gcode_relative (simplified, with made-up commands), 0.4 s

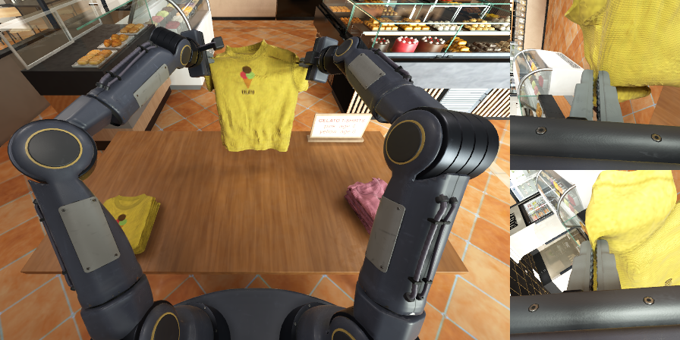R 766 -160 1312, 87 32 -38, -45 19 -87, 4. L 765 147 1325, 88 -20 -43, -45 -13 -88, 4. Base. Head 0 49. Camera 52 0 1592, 66 0 -75, 0 -100 0

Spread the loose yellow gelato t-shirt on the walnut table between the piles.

T1 G91 G1 X56.8 Y0.4 Z-41.1 A0.5 B-5.3 C-1.1 S3.5
T2 G91 G1 X57.1 Y0.5 Z-41.2 A0.0 B-5.8 C0.8 S0.0
